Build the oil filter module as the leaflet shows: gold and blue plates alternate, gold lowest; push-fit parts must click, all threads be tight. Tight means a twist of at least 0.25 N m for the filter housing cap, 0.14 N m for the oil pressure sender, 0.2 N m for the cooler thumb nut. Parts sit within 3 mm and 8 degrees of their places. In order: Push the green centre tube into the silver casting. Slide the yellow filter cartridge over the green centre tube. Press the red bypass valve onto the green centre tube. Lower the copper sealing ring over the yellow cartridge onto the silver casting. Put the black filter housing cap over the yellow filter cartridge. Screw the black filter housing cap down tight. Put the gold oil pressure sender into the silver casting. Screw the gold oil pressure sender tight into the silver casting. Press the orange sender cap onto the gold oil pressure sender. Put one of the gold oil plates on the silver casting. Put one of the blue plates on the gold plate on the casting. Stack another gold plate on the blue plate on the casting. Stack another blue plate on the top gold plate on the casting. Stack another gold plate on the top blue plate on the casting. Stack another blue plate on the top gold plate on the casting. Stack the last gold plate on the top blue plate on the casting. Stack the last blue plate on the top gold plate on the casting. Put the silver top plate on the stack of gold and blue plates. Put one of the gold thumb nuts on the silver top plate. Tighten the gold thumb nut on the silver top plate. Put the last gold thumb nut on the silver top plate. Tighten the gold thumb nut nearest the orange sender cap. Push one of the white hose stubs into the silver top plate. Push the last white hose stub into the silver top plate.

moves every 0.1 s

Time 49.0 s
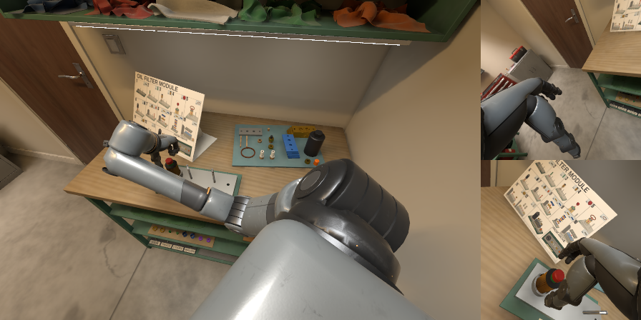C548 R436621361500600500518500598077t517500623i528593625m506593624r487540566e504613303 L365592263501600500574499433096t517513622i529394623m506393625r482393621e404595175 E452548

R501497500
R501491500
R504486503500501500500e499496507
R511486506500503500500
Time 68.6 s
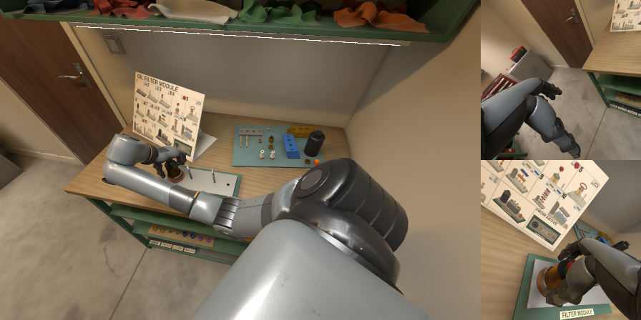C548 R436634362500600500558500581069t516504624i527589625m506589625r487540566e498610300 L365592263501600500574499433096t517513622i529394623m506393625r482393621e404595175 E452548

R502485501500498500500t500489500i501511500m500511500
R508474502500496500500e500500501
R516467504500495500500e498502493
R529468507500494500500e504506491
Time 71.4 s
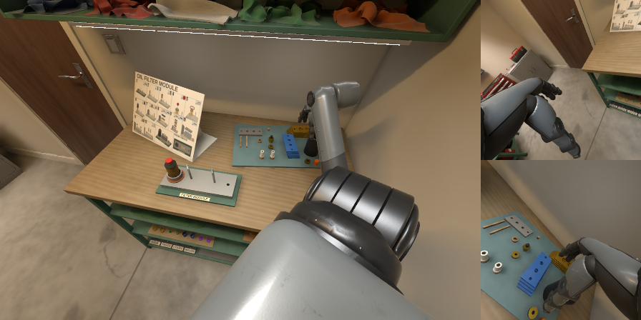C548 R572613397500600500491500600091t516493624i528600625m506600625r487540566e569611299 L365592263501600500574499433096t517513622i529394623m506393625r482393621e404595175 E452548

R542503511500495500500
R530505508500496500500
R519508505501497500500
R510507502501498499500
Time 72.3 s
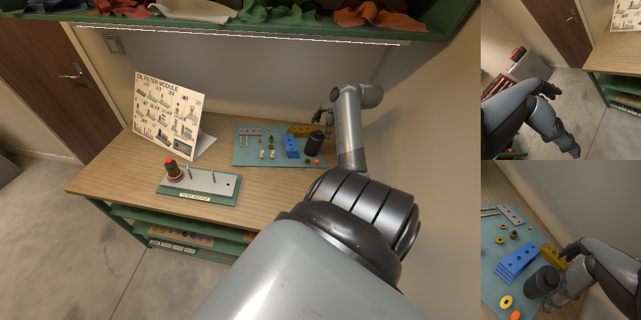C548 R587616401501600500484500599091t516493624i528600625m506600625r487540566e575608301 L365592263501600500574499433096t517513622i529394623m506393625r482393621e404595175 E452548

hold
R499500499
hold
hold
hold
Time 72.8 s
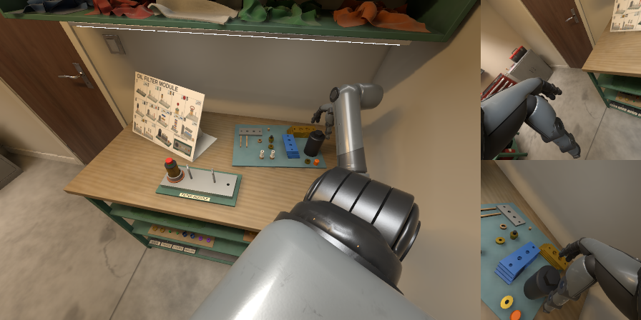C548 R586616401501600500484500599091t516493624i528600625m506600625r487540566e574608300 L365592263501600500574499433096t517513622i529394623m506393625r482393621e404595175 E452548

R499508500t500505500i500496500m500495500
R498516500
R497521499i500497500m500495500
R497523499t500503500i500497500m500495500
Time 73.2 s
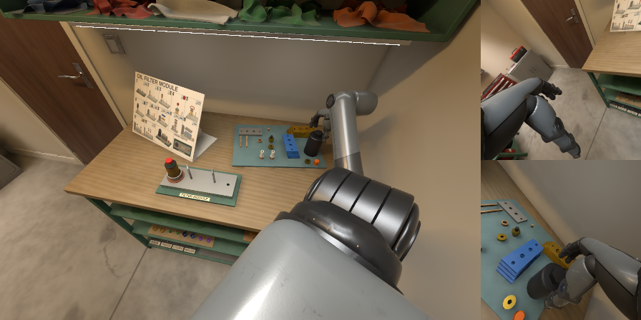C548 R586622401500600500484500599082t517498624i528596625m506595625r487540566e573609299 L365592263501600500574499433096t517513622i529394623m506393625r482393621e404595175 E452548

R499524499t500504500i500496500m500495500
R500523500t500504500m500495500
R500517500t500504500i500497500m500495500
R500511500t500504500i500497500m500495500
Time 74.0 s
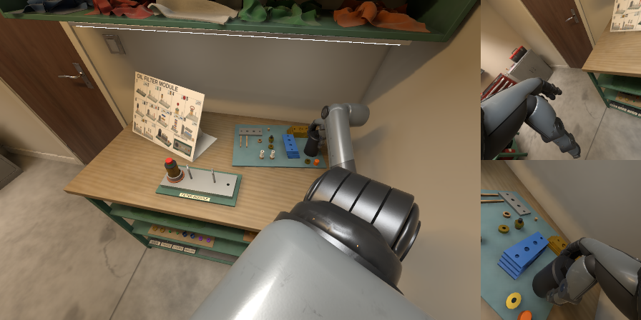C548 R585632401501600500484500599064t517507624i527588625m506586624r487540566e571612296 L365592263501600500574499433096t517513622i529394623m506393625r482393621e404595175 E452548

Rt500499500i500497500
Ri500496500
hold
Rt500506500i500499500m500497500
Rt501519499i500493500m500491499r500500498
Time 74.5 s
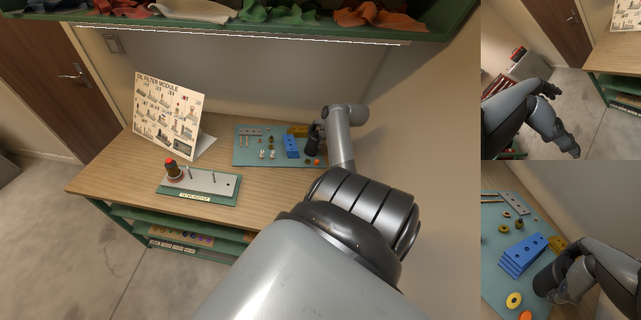C548 R585632401501600500484500599063t517507624i527585625m506586625r487540566e571612296 L365592263501600500574499433096t517513622i529394623m506393625r482393621e404595175 E452548

Rt502531495i499487499m500485497r500500497
Rt502532494i499484498m500484496
Rt502533493i499482498m500481496r500500497
Ri499482498r500500497
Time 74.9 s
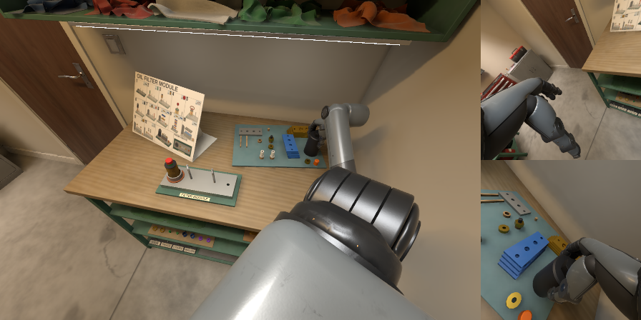C548 R585633401501600500484500599058t516511624i527584625m506585624r487540563e571612295 L365592263501600500574499433096t517513622i529394623m506393625r482393621e404595175 E452548

Rr500500497
Rr500500497
hold
Rt503533493r500501497
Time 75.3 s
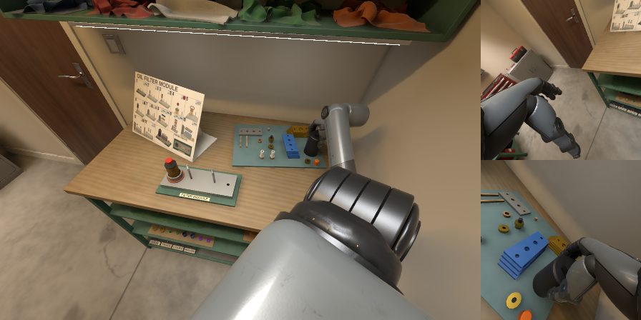C548 R585633401501600500484500599058t516510624i527584625m506585624r487540559e571612296 L365592263501600500574499433096t517513622i529394623m506393625r482393621e404595175 E452548

R500498500
R499493499
R496486499500499500500r500501499
R487479496500497500500
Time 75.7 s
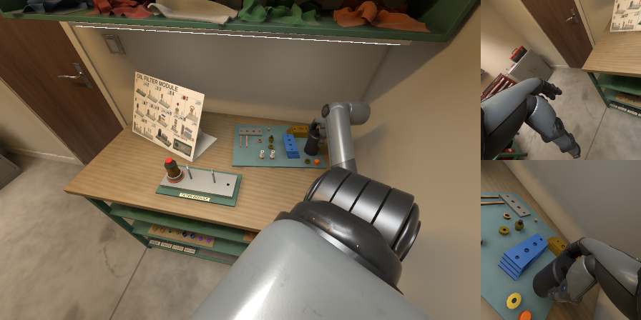C548 R585630401501600500483500599058t516511624i527584625m506585624r487541557e571611296 L365592263501600500574499433096t517513622i529394623m506393625r482393621e404595175 E452548

R475474493500495500500
R463477489500494501500
R455481488500493501500
R451486487499493500500
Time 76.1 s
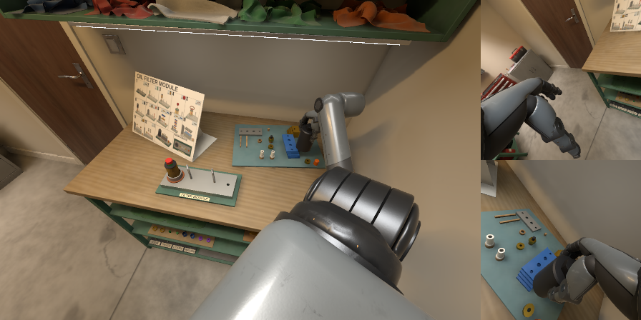C548 R570620397500600501475499597058t516511624i527584625m506585624r487542557e570613295 L365592263501600500574499433096t517513622i529394623m506393625r482393621e404595175 E452548

R450489487499493500500
R450490487500493500500
R450490486500492500500
R450490486499492501500
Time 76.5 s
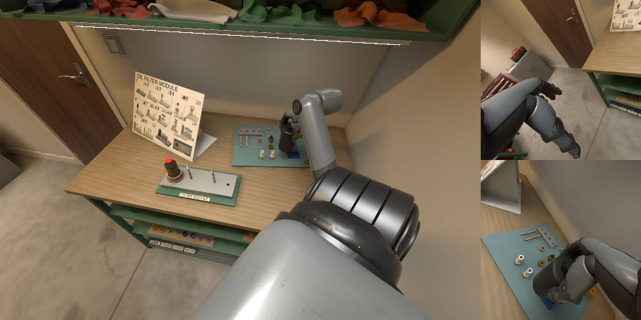C548 R548616391501600500464500593058t516511624i527584625m506585624r487542557e566615294 L365592263501600500574499433096t517513622i529394623m506393625r482393621e404595175 E452548

R450490487499493501500
R450491487500493500500
R450491486500493500500
R450490486500493501500
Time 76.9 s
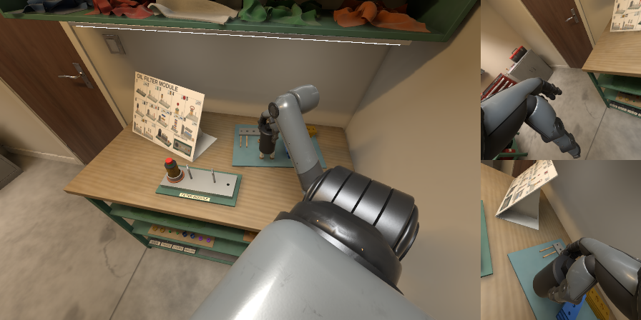C548 R526612385501600500455500589058t516511624i527584625m506585624r487542557e561616297 L365592263501600500574499433096t517513622i529394623m506393625r482393621e404595175 E452548

R451490486500493501500t504533493r500501500
R450490487500493500500e482501512
R450491487500493500500e480501514
R450490487500493501500
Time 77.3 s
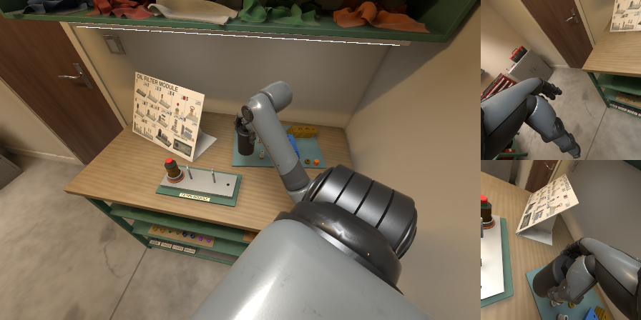C548 R504608380501600500446500584058t517511624i527584625m506585624r486543557e554617302 L365592263501600500574499433096t517513622i529394623m506393625r482393621e404595175 E452548

R451490486499493501500
R450490486500493500500
R450490487500493500500
R451490487500493501500
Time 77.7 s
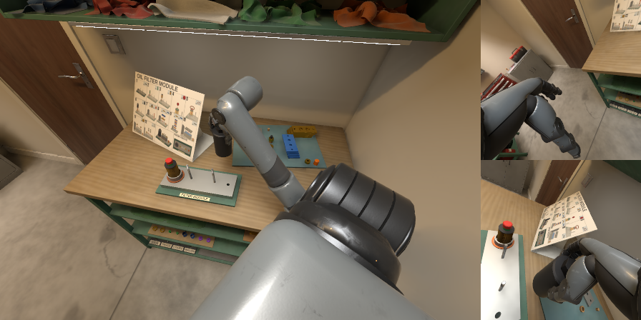C548 R483604374501600500437500578058t517511624i527584625m506585624r486543557e545616309 L365592263501600500574499433096t517513622i529394623m506393625r482393621e404595175 E452548

R451491487500493501500
R450491486500493500500
R450490486500493500500
R450490486500493501500
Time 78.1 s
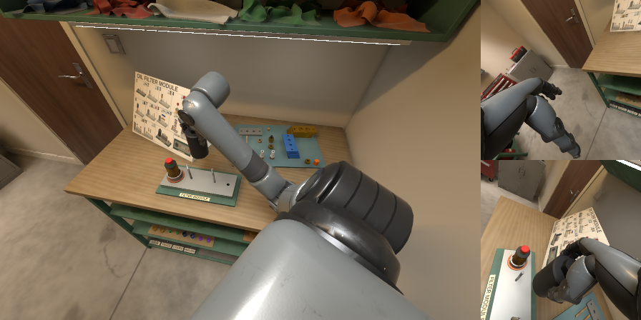C548 R461600368501600500430501571058t517511624i527584625m506585624r486543557e533612316 L365592263501600500574499433096t517513622i529394623m506393625r482393621e404595175 E452548

R451491487500493501500
R454494488500493501500
R460497489500494501500
R471501491500496501500
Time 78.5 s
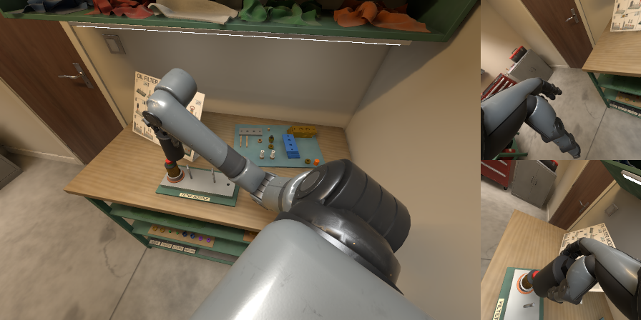C548 R441598363500600500423500564058t517511624i527584625m506585624r486543557e521608320 L365592263501600500574499433096t517513622i529394623m506393625r482393621e404595175 E452548

R481504494500497501500
R491504497
R498502499500499500500
R500501500
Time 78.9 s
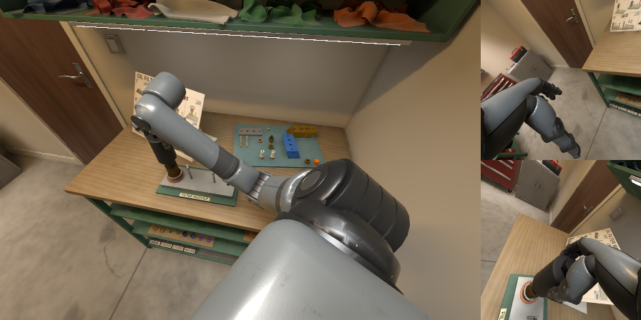C548 R436599361500600500421500561058t517511624i527584625m506585624r486543557e518608320 L365592263501600500574499433096t517513622i529394623m506393625r482393621e404595175 E452548

hold
hold
hold
Re508496507
Re516491516
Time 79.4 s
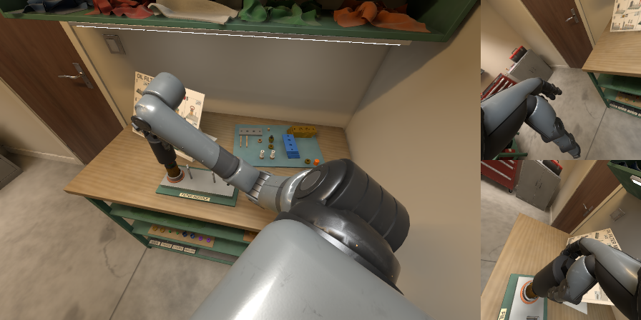C548 R436600361500600500421500561058t517511624i527584625m506585624r486543557e520607321 L365592263501600500574499433096t517513622i529394623m506393625r482393621e404595175 E452548

Re520487520
Re520485520
Re516487515
hold
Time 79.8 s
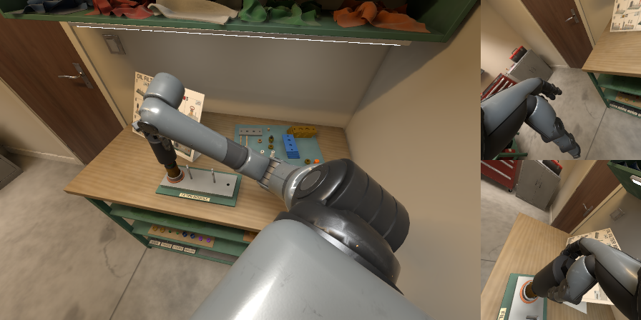C548 R436600361500600500421500561058t517511624i527584625m506585624r486543557e527602329 L365592263501600500574499433096t517513622i529394623m506393625r482393621e404595175 E452548

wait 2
Rt502533493
hold
R501500499
R502501498
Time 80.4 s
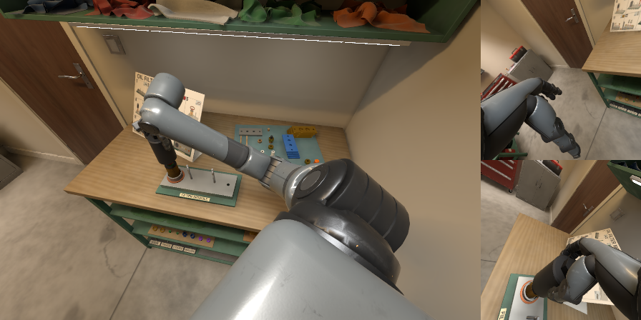C548 R436600361500600500421500561058t517511624i527584625m506585624r486543557e528602329 L365592263501600500574499433096t517513622i529394623m506393625r482393621e404595175 E452548

R502502498
R502503499
R501505499
R500508500
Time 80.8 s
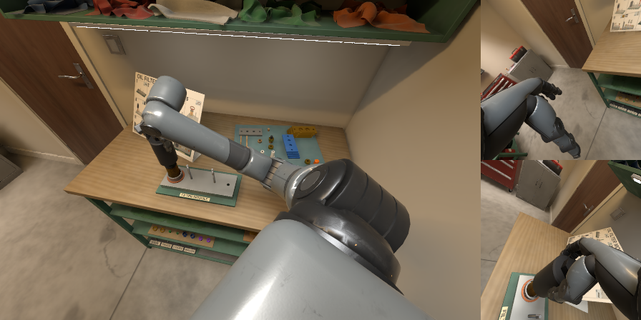C548 R437602361500600500421500561058t517511624i527584625m506585624r486543557e529603328 L365592263501600500574499433096t517513622i529394623m506393625r482393621e404595175 E452548

R500512500
R500515500
R500515500
R500510500
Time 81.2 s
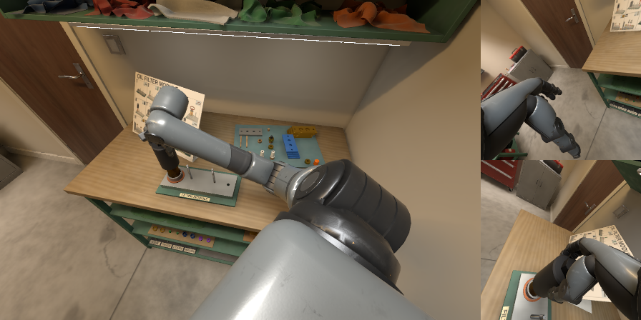C548 R436608361500600500421500561058t517511624i527584625m506585624r486543557e531605326 L365592263501600500574499433096t517513622i529394623m506393625r482393621e404595175 E452548

R500506499
R500502499
hold
hold
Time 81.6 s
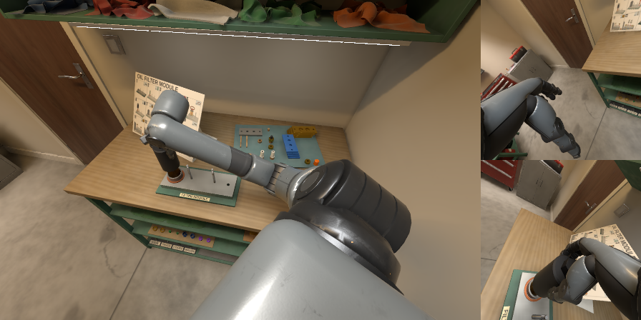C548 R436609361500600500421500561058t517511624i527584625m506585624r486543557e532605326 L365592263501600500574499433096t517513622i529394623m506393625r482393621e404595175 E452548

R501505500
R501512500
R500518500
R500521500
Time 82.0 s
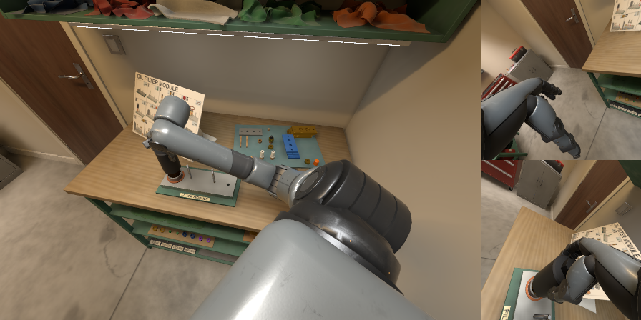C548 R436614361500600500421500561058t516511624i527584625m506585624r486543557e533606324 L365592263501600500574499433096t517513622i529394623m506393625r482393621e404595175 E452548

R500523500
R500522499
R500517499
R500509500
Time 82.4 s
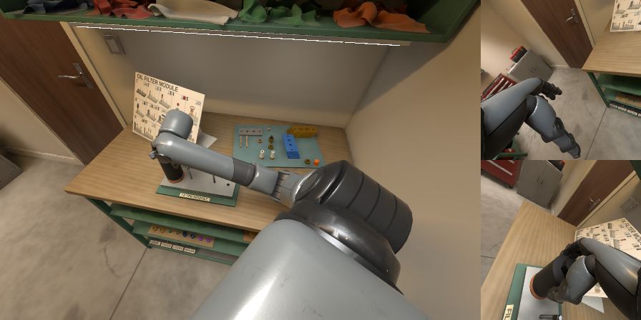C548 R436623361500600500421500561058t516511624i527584625m506585624r486543557e535609321 L365592263501600500574499433096t517513622i529394623m506393625r482393621e404595175 E452548

R501504500
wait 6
R501499501
hold
hold
R500500501500520500500
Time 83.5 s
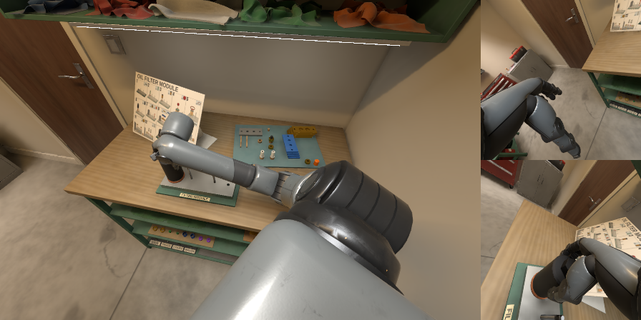C548 R437624361500600500421500561058t517510624i527584625m506585624r486543557e536609321 L365592263501600500574499433096t517513622i529394623m506393625r482393621e405595175 E452548

R499500501500540500500
R500500501500547500500 L500500501
R500500502500547500500e465504489
R500500502500547499500
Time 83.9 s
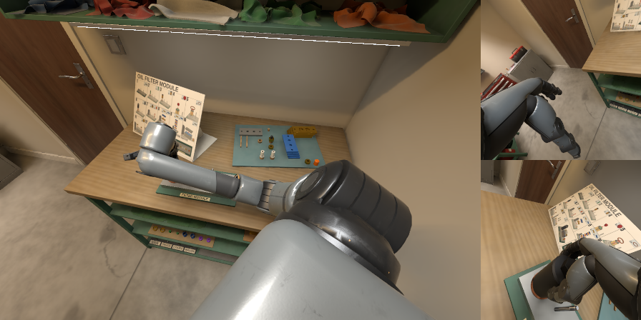C548 R437624361500600500473500596058t517510624i527584625m506584624r486543557e524612316 L365592263501600500574499433096t517513622i529394623m506393625r482393621e405595176 E452548

R501500502500546499500
R501500501500541500500
R501499502500536500500e462495483
R501499503500535500500e451495462
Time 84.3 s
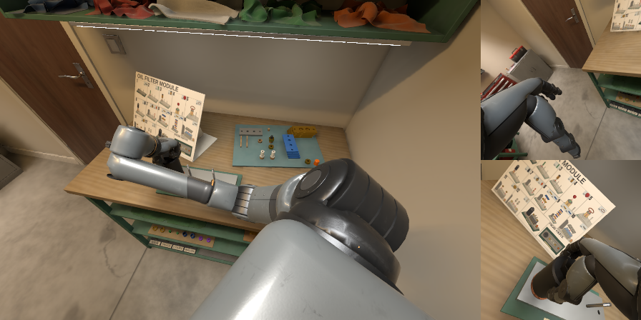C548 R436624362500600500535500594058t517509624i527583625m506584624r486543557e507610310 L365592263501600500574499433096t517513622i529394623m506393625r482393621e405595175 E452548

R501499503500540500500e437486447
R501500501500539500500t503536493i499486498m500486497e440475454
R501500499500524499500
Re489492493
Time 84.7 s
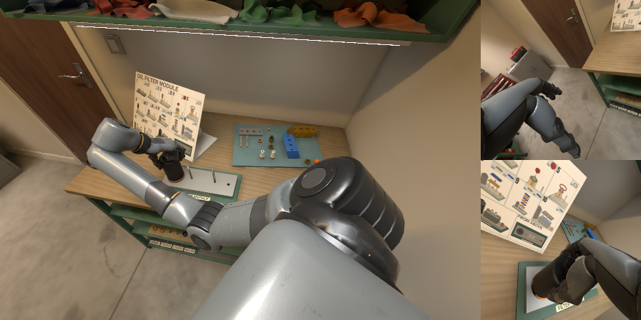C548 R437624362500600500576500565058t516509623i527583625m506584624r486543557e485603293 L366592263501600500574499433096t517513622i529394623m506393625r482393621e405595176 E452548

R501500500 L502499500
hold
Rt502525497i499489499m500488498
R501500500500498500500t500507500i500497500m500496500
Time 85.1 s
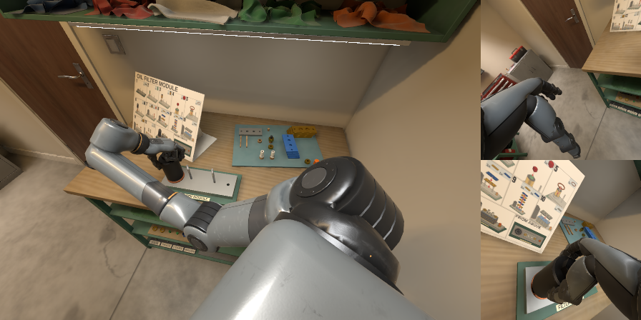C548 R436624362500600500576500565058t517509623i527583625m506584624r486543557e484602292 L365592263501600500574499433096t517513622i529394623m506393625r482393621e404595175 E452548

R501500500500496500500t500499500i500501500m500501500
R501500500500496500500t499499500i500501500m500501500e506505504 L501499499
R501499501500491501500t499499500i500502500m500502500e512509507
R500499502500473501500t499498500i500502500m500502500e531520513
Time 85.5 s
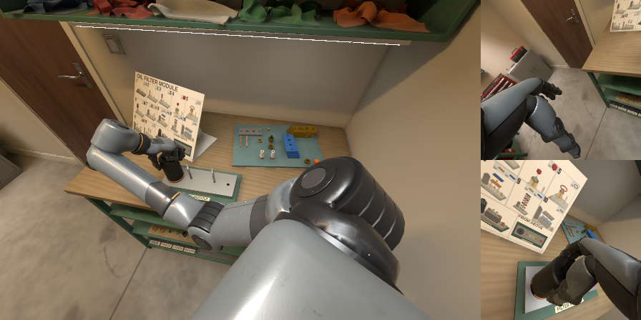C548 R436624362500600500571500570063t516506623i527585625m506586625r486543557e486604293 L365592263501600500574499433096t517513622i529394623m506393625r482393621e404595175 E452548

R500499501500454501500t500493499i501505500m500506500r500499502e550528521
R501501498500445500500t500493500i501506500m500507500r500499505e555527517
R501500498500443500500t500497500i500503500m500504500r500499505e555520519
R500499498500444501500i500501500m500501500r500499505e559510531
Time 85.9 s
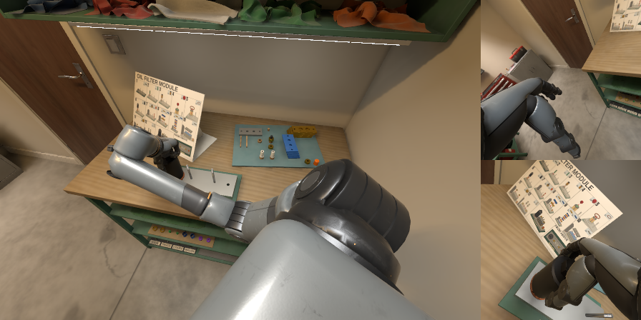C548 R436624362501600500505500600075t516500623i528591625m506592625r487542561e508615301 L365592263501600500574499433096t517513622i529394623m506393625r482393621e404595175 E452548

R500500498500444501500t501502500m500499500r500499505e556503530
R500500498500444500500r500499504
R501499499500444501500t500501500
R501498499500444501500t500501500
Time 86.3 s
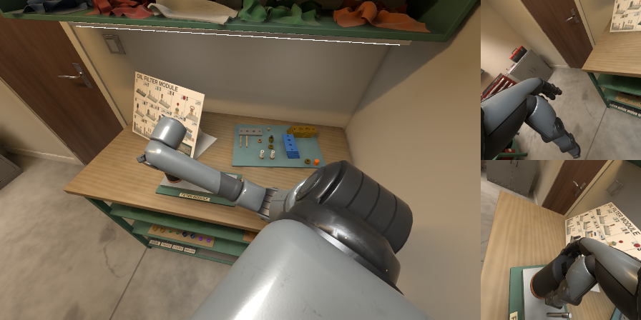C548 R436625361501600500430501571073t517502623i528591625m506592625r487541566e528615312 L365592263501600500574499433096t517513622i529394623m506393625r482393621e404595175 E452548

R501498500500444501500r500500501
R501499500499444501500
R501499501499444501500
R500499501499445501500
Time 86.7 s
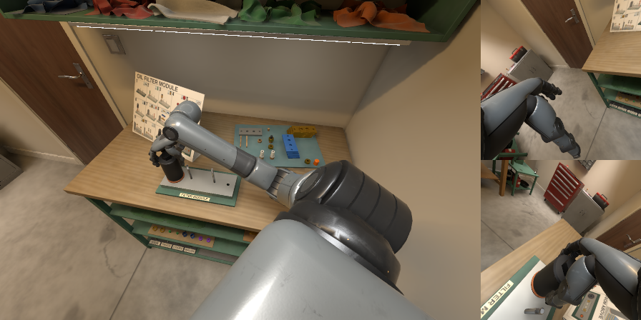C548 R437625361501600501400501496072t517502623i528591625m506591625r487540567e533607324 L365592263501600500574499433096t517513622i529394623m506393625r482393621e404595175 E452548

R500498501499450501500
R500498500499469501500
hold
R500499500
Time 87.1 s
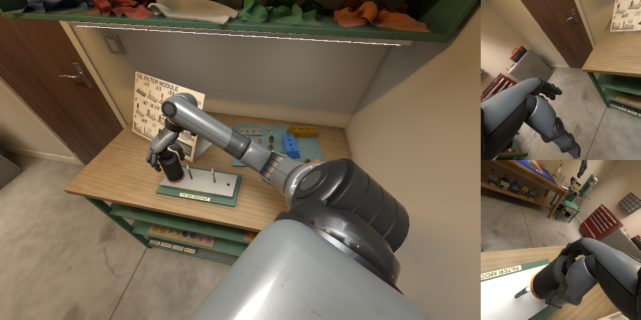C548 R437624361500600500413500451072t517502623i528591625m506591625r487541567e529600331 L366592263501600500574499433096t517513622i529394623m506393625r482393621e405595175 E452548

hold
Rt500505500i500496500m500497500
R499500500500502500500t500506500i499495500m500495500
R499500500500503500500t500506500i499495500m500495500
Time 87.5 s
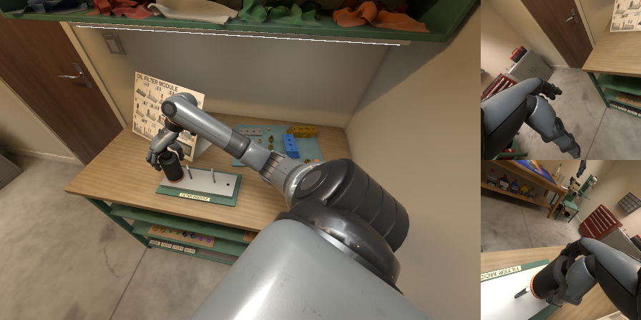C548 R437624361500600500412500452066t517506623i527588625m506589625r487541567e529600331 L365592263501600500574499433096t517513622i529394623m506393625r482393621e404595175 E452548

R500499500500503500500t500505500i499495500m500495500
R501499500500503501500t500501500i500495500m500495500
R500500500500503500500i500495500m500500499
R500500500500508500500t501508500i500497500m500497499r500500499
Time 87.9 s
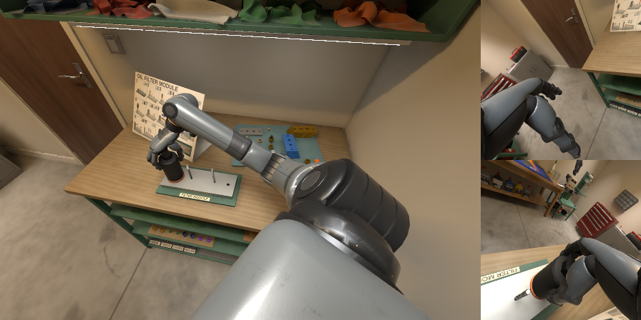C548 R437624361500600500410500456061t516507623i527584625m506586625r487541567e529600330 L365592263501600500574499433096t517513622i529394623m506393625r482393621e404595175 E452548

R500500500500527500500t501519499i500493500m500492499r500500497e511515486
R500500500500546500500t502529496i499489499m500488498
R499500499500553500500t502528496i499487499m500487498r500500497e510523472
R499500499500555500500t502528496i499485499m500486498r500500497
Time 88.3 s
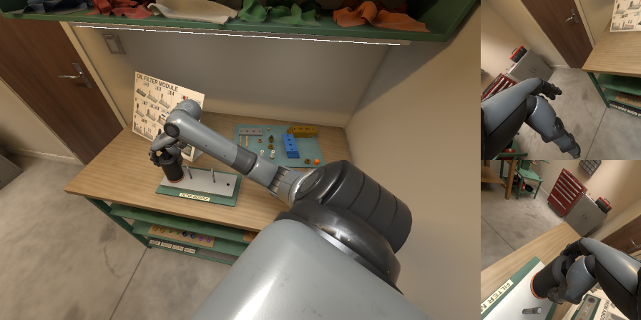C548 R437624361500600500401500511058t516510623i527584625m506585624r487541564e534608322 L365592263501600500574499433096t517513622i529394623m506393625r482393621e404595175 E452548

R498500500500555500500m500485498r500500497
R499500500501554500500r500500497
R499500501501555499500r500500497
R499500501500555499500
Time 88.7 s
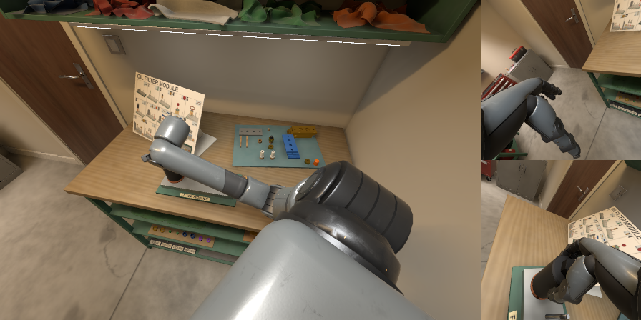C548 R436625361500600500441500581058t516510624i527583625m506585625r487541560e527615312 L365592263501600500574499433096t517513622i529394623m506393625r482393621e404595175 E452548

R499500501500555499500i499486498r500501498
R500500501500555499500e459493495 L500500501
R500500501500555499500
R500499503500553500500t503528496r500501498e448486486
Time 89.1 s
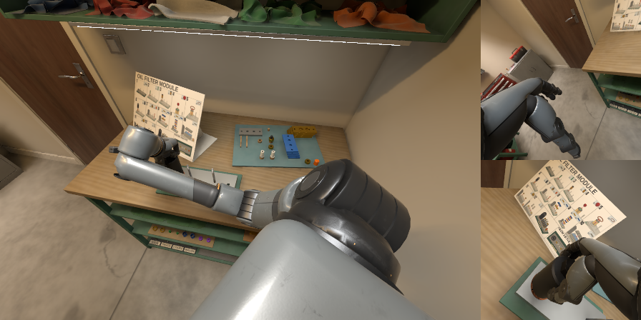C548 R436624362500600500519500598058t516509624i527582625m506584625r487542558e509612308 L365592263501600500574499433096t517513622i529394623m506393625r482393621e404595175 E452548

R500499503500548500500e441484466
R500499502500542499500e440478458 L500500499
R501500500499533499500t505530495i499490499m500489498e451475467 L500500500
R500500499500517499500
